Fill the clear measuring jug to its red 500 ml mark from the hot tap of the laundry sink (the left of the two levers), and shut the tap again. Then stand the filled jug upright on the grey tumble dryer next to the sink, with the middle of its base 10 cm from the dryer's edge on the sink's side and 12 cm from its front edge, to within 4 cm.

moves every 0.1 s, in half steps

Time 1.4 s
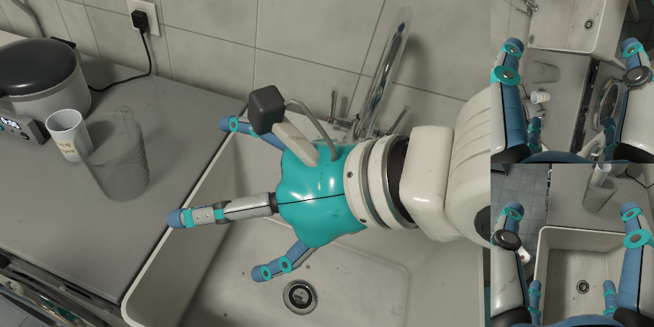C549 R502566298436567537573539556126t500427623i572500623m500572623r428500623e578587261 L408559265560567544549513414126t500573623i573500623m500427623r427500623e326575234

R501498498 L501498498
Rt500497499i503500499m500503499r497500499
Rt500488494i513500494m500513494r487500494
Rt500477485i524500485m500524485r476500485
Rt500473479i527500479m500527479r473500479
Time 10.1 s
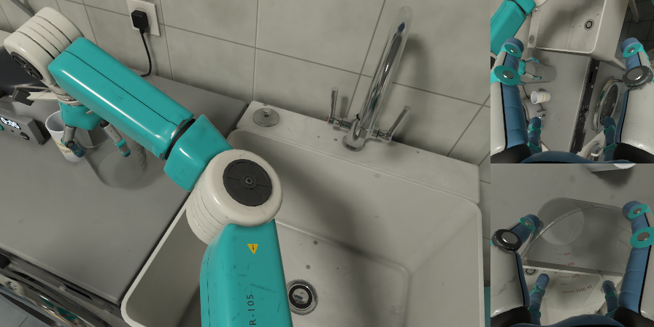C549 R441607361497595530569480569112t500445625i573500621m500570622r446500623e499583308 L408559265560567544549513414126t500573623i573500623m500427623r427500623e326575234

Ri447498502m499450502r552498484
R501496498502500501500i447497502m499450502r552498484
R501496498t500530496i447497502m498450502r552498484
Ri447497502m498450502r552498484
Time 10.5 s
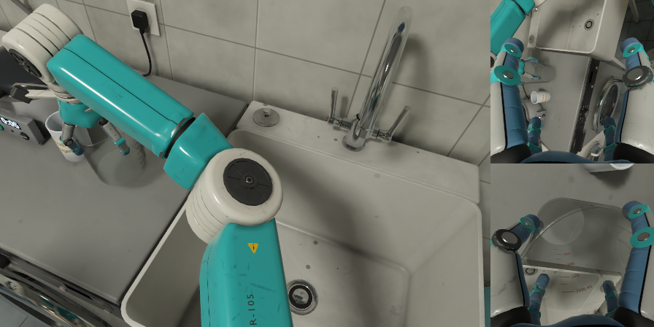C549 R441607361497595530569480569112t500445625i573500621m500570622r446500623e499583308 L408559265560567544549513414126t500573623i573500623m500427623r427500623e326575234

R504496495i447497502m498450502r552497484
R517494490i447497502m498450502r552497484e523496500
R539494485500504500500i447496502m498450502r553497484
R565492474500506500500i447496502m498450502r553497484
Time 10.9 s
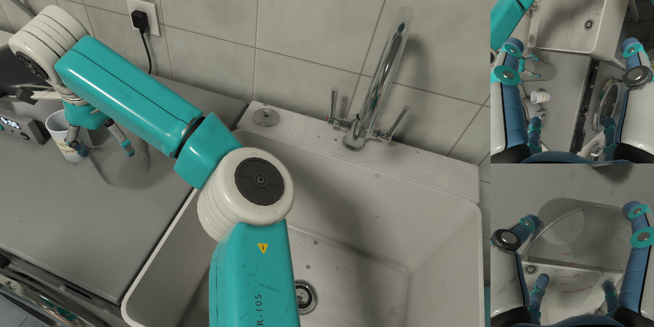C549 R445606360497595531570480568112t500445625i573500621m500570622r446500623e504582308 L408559265560567544549513414126t500573623i573500623m500427623r427500623e326575234

R585492467500506500500i447496502m498450502r553497484e595498494
R599492462500508500500i447496502m498450502r553497484e606488485
R604490459500508500500i447496502m498450502r553496484e609480475
R605494457498508499500i447496503m497451503r553496484e607478465
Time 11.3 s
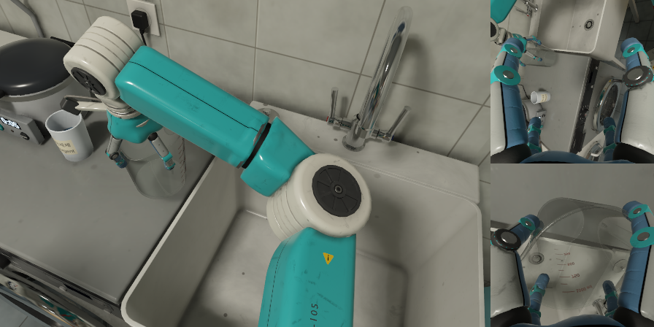C549 R465606352499595531574480564112t500445625i573500621m500570622r446500624e526581306 L408559265560567544549513414126t500573623i573500623m500427623r427500623e326575234

R604490459498508499500i447496503m497451503r553496484
R606492460497508500500i447495502m497451502r553496483
R607496461499510502500i447495502m497451502r553496483
R608508464500510500500i447495502m497451502r553496483
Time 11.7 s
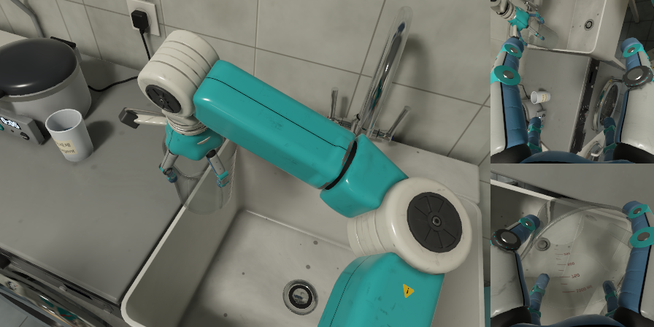C549 R487605344501595531578480560112t500445625i573500621m500570622r446500624e547578295 L408559265560567544549513414126t500573623i573500623m500427623r427500623e326575234

R603520467498510499500i447495502m497451502r553496483
R598536474498510499500i447495502m497452502r553496483
R594550481500508500500i447495502m497452502r553496483
R587564488500508500500t500531496i447495502m497452502r553496483
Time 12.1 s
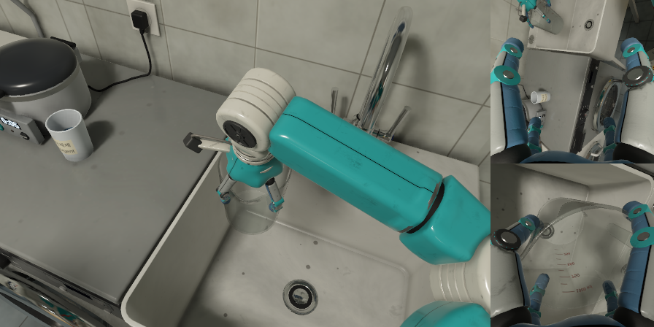C549 R509613339503595530582480554112t500445625i573500621m500570622r446500624e564577280 L408559265560567544549513414126t500573623i573500623m500427623r427500623e326575234

R578574494500510500500i447495502m497452502r553496483
R571582499500510500500i448495503m497452503r553496483
R566586502500508500500i448495503m497452503r553496483
R563590503498508499500i448494503m497453503r554495483
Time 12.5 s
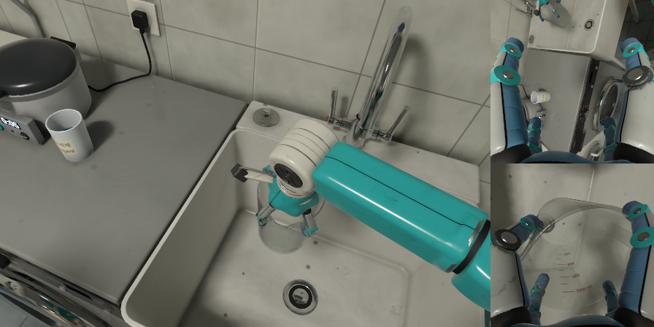C549 R525631339505595530585480549112t500445625i573500621m500570622r446500624e571575269 L408559265560567544549513414126t500573623i573500623m500427623r427500623e326575234

R560590503500508500500i448494503m497453503r554495483
R555592504500508500500i448494503m497453503r554495483
R549596505500508500500i448494503m497453503r554495483
R541600506500508500500i448494503m496453503r554495483
